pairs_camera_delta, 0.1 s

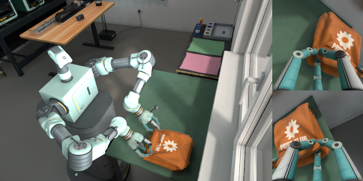R 70 340 1103, 68 67 29, -73 63 27, 3, tips 0 -11 145, 6 3 143, -9 5 144. L 130 231 1214, 68 67 28, 36 2 -93, 4, tips 0 12 145, 7 -3 143, -8 -5 143. Base. Camera 1094, -9 -73 -68

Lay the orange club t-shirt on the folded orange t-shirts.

R: position x=-11 y=+2 z=+6 rotation rx=+0.0 ry=-0.2 rz=+0.2 grip=-2 thumb thumb_x=+0 thumb_y=+15 thumb_z=-9 index index_x=-16 index_y=-9 index_z=-11 middle middle_x=+19 middle_y=-11 middle_z=-12 | L: position x=-10 y=+1 z=+6 rotation rx=+0.5 ry=-0.4 rz=+0.4 grip=-4 thumb thumb_x=+0 thumb_y=-14 thumb_z=-8 index index_x=-17 index_y=+8 index_z=-12 middle middle_x=+17 middle_y=+10 middle_z=-11 | base forward=+0 left=+0 turn_left=+0.0
